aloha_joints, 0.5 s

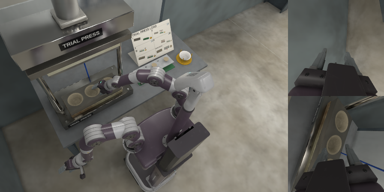R joints -41 20 34 76 -1 7 -88, 505 195 1046, 52 44 -73, 56 47 68, 60. L joints 75 12 53 104 0 -35 -90, 176 609 913, 19 68 -71, -18 -68 -71, 60. Torso joints 719. Base. Camera -242 417 2209, 39 -34 -85, -57 -82 7
[1.303, 0.216, 0.928, 1.815, 0.000, -0.605, -1.566, 0.64, -0.712, 0.356, 0.586, 1.324, -0.023, 0.124, -1.534, 0.64, 0.719, 0.000, 0.000, 0.000]

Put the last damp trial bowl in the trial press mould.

[1.303, 0.216, 0.928, 1.815, 0.000, -0.605, -1.565, 0.64, -0.701, 0.334, 0.579, 1.340, -0.050, 0.158, -1.506, 0.64, 0.719, 0.000, 0.000, 0.000]
